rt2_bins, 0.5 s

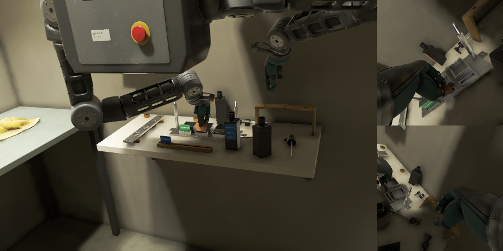R 414 -239 207, -1 -1 -100, 94 34 -1, 18, tips 15 30 125, 24 63 125, 6 63 125, -10 40 66. L 391 28 63, 2 17 -99, -100 -1 -2, 0, tips 15 -39 124, 27 -50 124, 6 -53 125, -10 -43 56. Base. Camera -695 -448 545, 83 41 -38, 40 -91 -10

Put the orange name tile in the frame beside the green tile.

0 128 128 128 128 128 128 206 128 128 128 128 128 128 128 128 128 128 128 128 131 126 126 127 127 127 255 128 128 128 127 129 127 128 128 128 128 128 128 128 128 128
